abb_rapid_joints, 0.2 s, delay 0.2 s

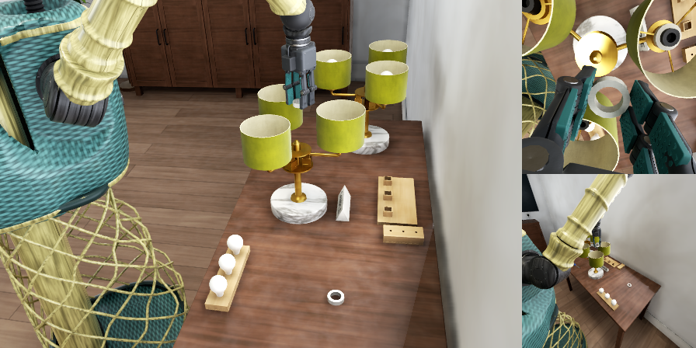R joints 154 33 15 119 -48 -52 19, 629 -294 388, 0 -1 -100, 28 -96 1, 38. Torso joints 688. Base. Camera 0 -1370 937, 35 77 -53, 89 -46 -7
MoveAbsJ [154.2,32.6,14.9,118.8,-48.5,-51.7,19.3], vmax, fine, tool0;
g_MoveTo 38.3;
Set_torso [688.4];
Set_base [0.0,0.0,0.0];

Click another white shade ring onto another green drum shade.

MoveAbsJ [149.2,24.6,22.9,116.5,-44.2,-50.1,25.4], vmax, fine, tool0;
g_MoveTo 27.9;
Set_base [0.1,0.0,0.0];
